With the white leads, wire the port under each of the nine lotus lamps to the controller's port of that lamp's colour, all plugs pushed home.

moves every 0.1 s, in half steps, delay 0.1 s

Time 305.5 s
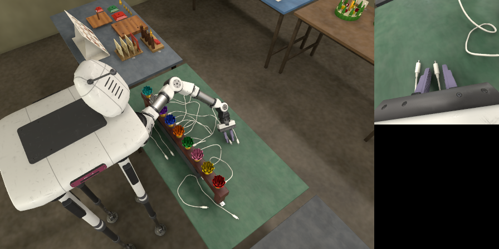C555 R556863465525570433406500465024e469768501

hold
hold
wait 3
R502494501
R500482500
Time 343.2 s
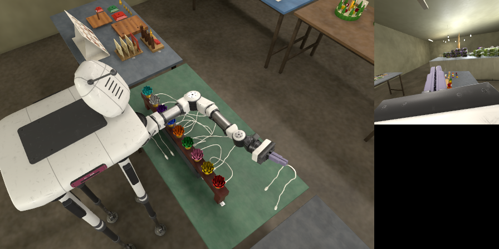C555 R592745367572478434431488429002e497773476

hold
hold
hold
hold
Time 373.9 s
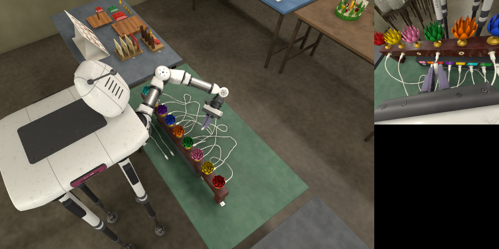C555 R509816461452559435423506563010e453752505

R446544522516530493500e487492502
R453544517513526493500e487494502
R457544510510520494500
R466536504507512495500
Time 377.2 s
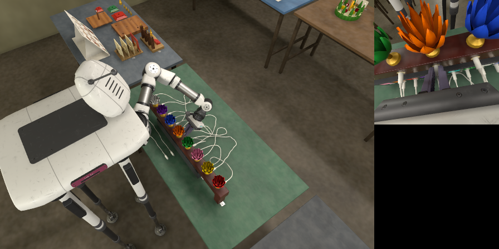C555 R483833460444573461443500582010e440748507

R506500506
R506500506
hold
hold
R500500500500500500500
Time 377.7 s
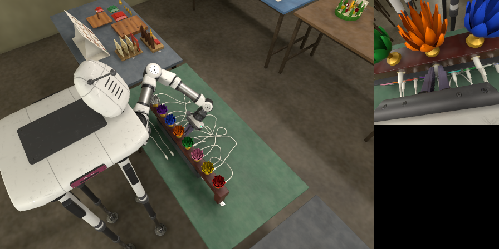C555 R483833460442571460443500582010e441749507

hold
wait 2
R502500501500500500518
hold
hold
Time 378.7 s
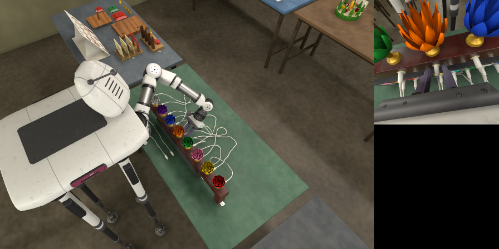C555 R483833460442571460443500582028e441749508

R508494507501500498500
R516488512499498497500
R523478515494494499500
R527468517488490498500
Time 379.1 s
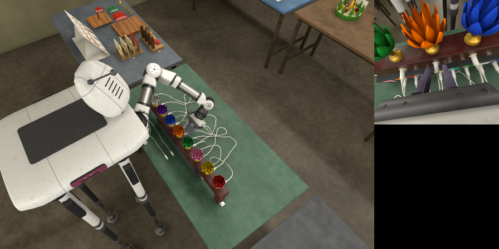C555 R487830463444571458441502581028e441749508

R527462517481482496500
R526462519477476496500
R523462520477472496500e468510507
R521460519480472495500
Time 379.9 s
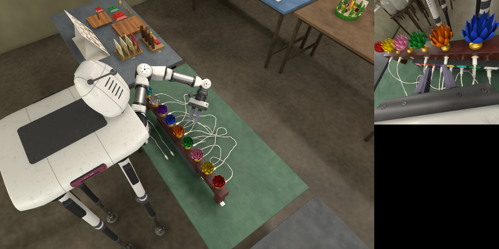C555 R496813472471559425417524551028e428752510

R504440546489466496500
R499446547488466498500
R493452549487468499500
R490458550485468498500
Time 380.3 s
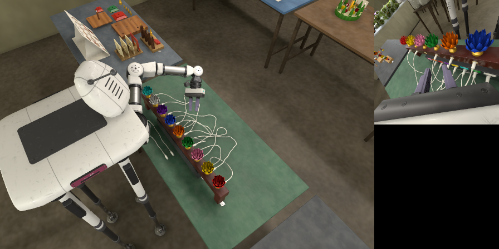C555 R496800482493553415408530526028e417749509

R488462553485468498500e453502494
R488468558487470499500e458500493
R489478556488472498500e466506495
R491486552490476497500
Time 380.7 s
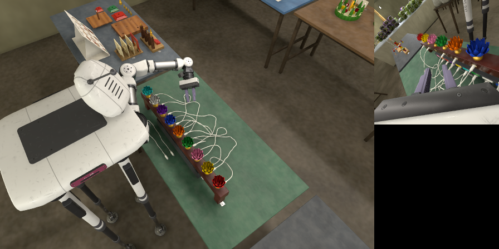C555 R493792494514544411405533501028e407749507

R493492544492480498500
R497496535494486499500
R497500526497490498500
R498502515498494499500
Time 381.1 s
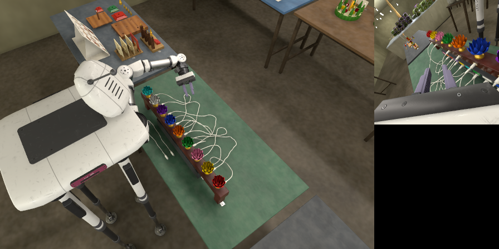C555 R492791503527538412407534487028e402752507

R499500506
hold
hold
hold
B498498500
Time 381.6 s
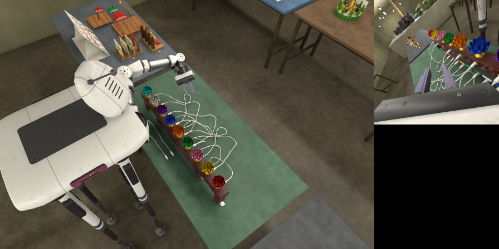C555 R492791504529538412407534485028e402753507

B496493500
R501500498 B493488500
B490482500
B487477500
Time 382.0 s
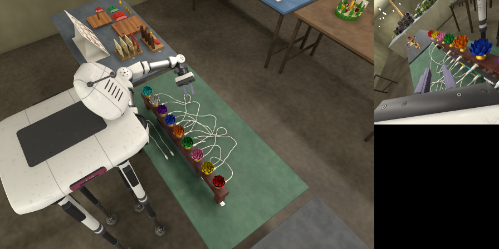C555 R492791499528538412407534485028e402753501

B485472500
B483468500
B480465501
B479462501
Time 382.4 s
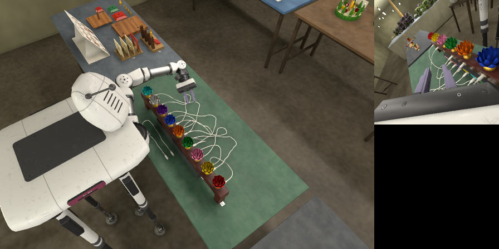C555 R494791486529538412407534485028e403753491

B478460500
R500500500 B477458500
B476457500
B476458500
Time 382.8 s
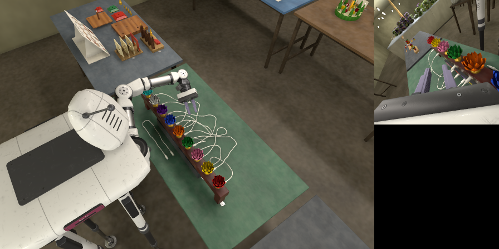C555 R496791466529538412407534485028e405753471

B477459500
B478460501
B480462501
B481466500
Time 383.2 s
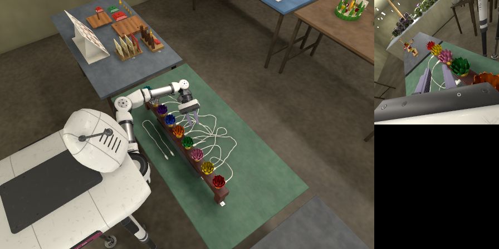C555 R498791446529538412407534484028e407753451

B483470500
B485474500
B488478500
B491483500
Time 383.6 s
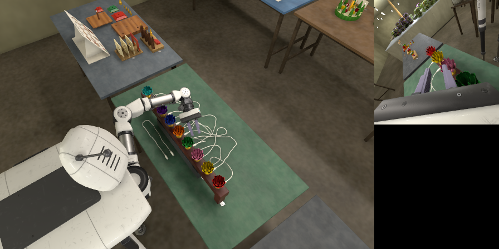C555 R499791432529538412407534484028e409753435

B494488500
hold
hold
hold
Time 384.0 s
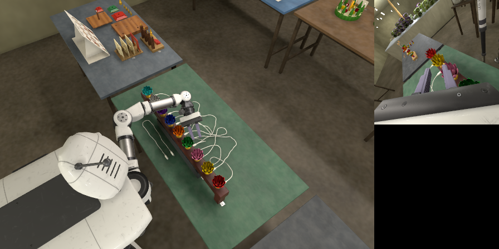C555 R500791427529538412407534484028e410753429

hold
hold
hold
hold
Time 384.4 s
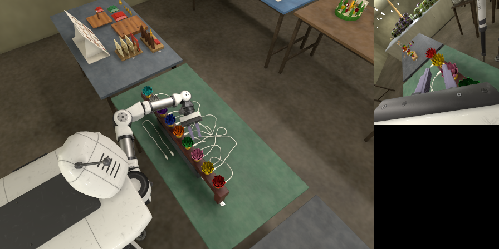C555 R500791427529538412407534484028e410753430

R498500503
R492500514497494501500
R484500528497488501500
R476502546496482500500
R468502560493478501500e475510495
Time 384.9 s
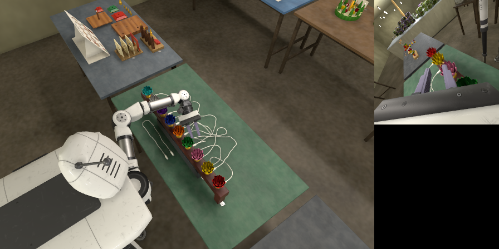C555 R498791430532537413408534480028e408754429

R460502571492474502500e473510494
R455502580493470501500e468512491
R449502586491466500500e466516490
R445502590491464500500e468518491
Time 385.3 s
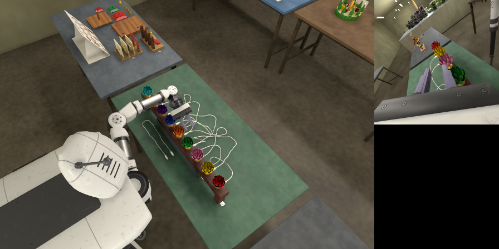C555 R489791447551532420415531458028e400757427

R443502589492464498500e470522492
R440502586492466498500e473522492
R435504583490466497500e474522490
R433502582489464496500e475522491
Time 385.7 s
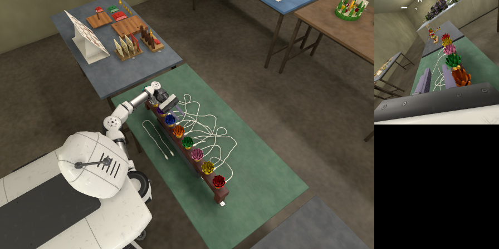C555 R477792464568527432427529438028e395761426

R429502577489464496500e474524490
R426502571488466498500e475522488
R422502562486466497500e472520489
R420504556484466496500e469522485
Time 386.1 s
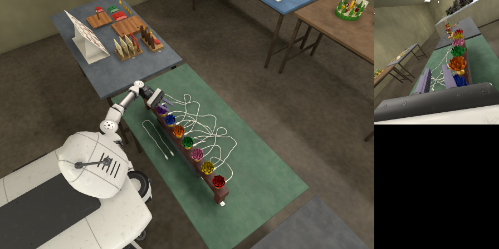C555 R461792481585520451447525419028e390766424

R415504549481468496500e468522480
R411506540479470497500e469520482
R408510533479470500500e464516478
R407518530479470504500e468510480
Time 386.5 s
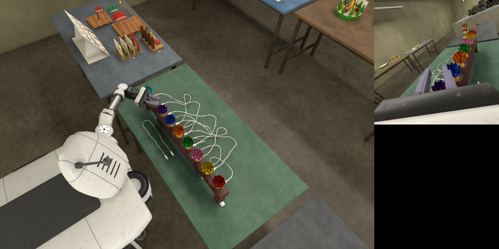C555 R440793492596511473471512405028e381771418

R409526527479472509500
R413534524480474516500
R420546524483476522500
R432554524487480527500
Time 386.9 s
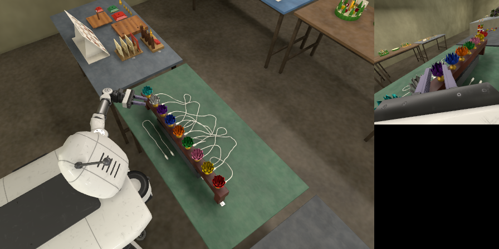C555 R423799496598515489489497401028e377772416

R445560524491482529500
R455566523494482531500
R462570522498484533500
R468574521499484534500e498486499
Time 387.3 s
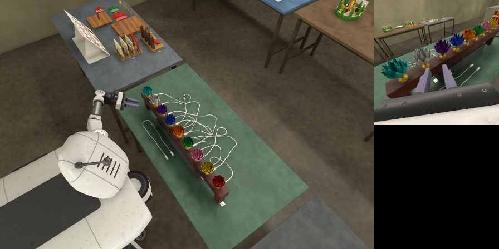C555 R410811501594535501505489401028e377773415

R475582520503486536500
R479590518505488535500
R484592516505492532500
R490592513505496528500
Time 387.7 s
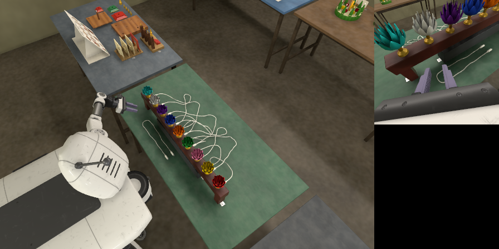C555 R403831506580560511519494402028e377772415

R499580511506500522500
R502566505504500514500
R503548502502500508500
R503536502
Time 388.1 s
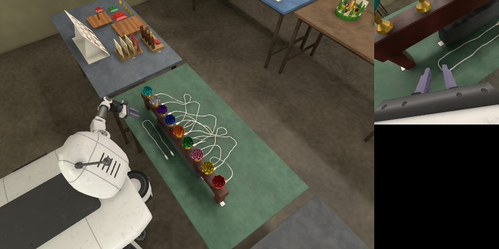C555 R403848507570570514520499402028e379776417

R503524502
R503516502
hold
R503504499
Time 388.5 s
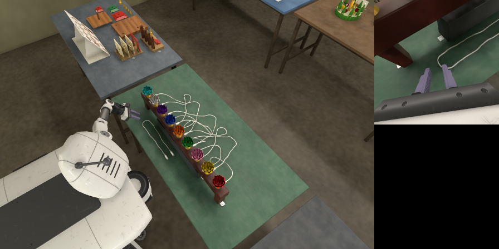C555 R403852508570570514520500402028e380779417

R500502500
hold
hold
hold
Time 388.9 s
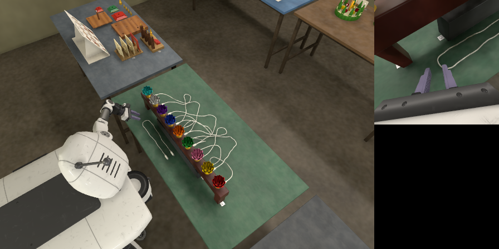C555 R404853508570570514520500402028e380779417

R507502499502500501491
R516508500
R530516501500496500500
R540524502499492502500
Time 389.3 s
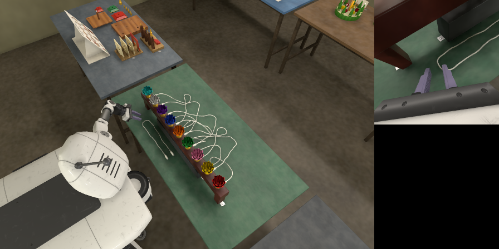C555 R406854508569571515520500402026e380779417

R539526504499490502500
R532528504500492500500
R523528504
R519524504
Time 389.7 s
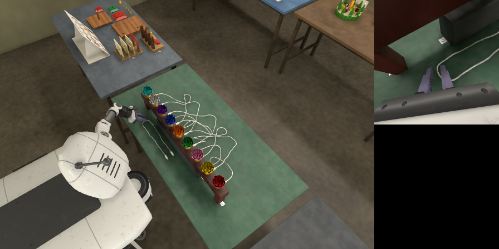C555 R414860509568571518526500403019e379779417

R512516502
R505512503
R502508501
R502508501
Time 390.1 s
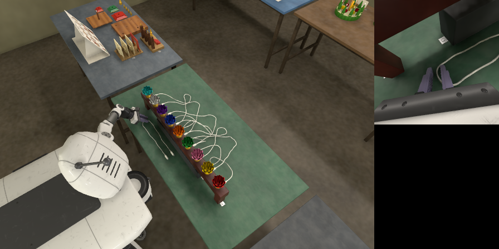C555 R416863509568571518526500403020e381782418

hold
R502508501499500502480
hold
hold
R503508499500500500500
